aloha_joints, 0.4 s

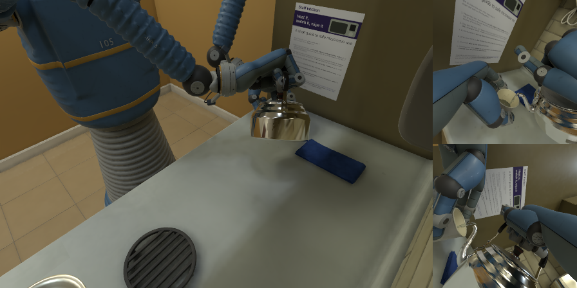R joints 113 -10 28 80 -37 46 -44, 853 239 184, 81 33 -48, -3 85 53, 0, tips 90 159 124, 40 74 91, 9 70 86, -21 66 75. L joints 115 26 22 121 14 71 33, 743 271 59, 70 -41 -59, -50 -87 0, 53, tips 27 -32 198, 42 -112 200, 12 -111 200, -19 -65 105. Torso joints 328. Camera 1126 -358 563, -56 50 -66, 70 71 -6
[1.999, 0.451, 0.393, 2.110, 0.240, 1.237, 0.584, 0.35, 0.027, -0.032, 0.198, 0.042, -0.112, 0.200, 0.012, -0.111, 0.200, -0.019, -0.065, 0.105, 1.974, -0.179, 0.496, 1.398, -0.648, 0.809, -0.759, 0.00, 0.090, 0.159, 0.124, 0.040, 0.074, 0.091, 0.009, 0.070, 0.086, -0.021, 0.066, 0.075, 0.328]

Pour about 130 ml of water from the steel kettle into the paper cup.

[1.999, 0.451, 0.393, 2.110, 0.240, 1.238, 0.584, 0.33, 0.027, -0.035, 0.198, 0.042, -0.112, 0.200, 0.012, -0.109, 0.200, -0.019, -0.065, 0.105, 1.995, -0.184, 0.495, 1.404, -0.642, 0.775, -0.757, 0.00, 0.090, 0.159, 0.124, 0.041, 0.076, 0.090, 0.009, 0.072, 0.085, -0.022, 0.068, 0.074, 0.328]
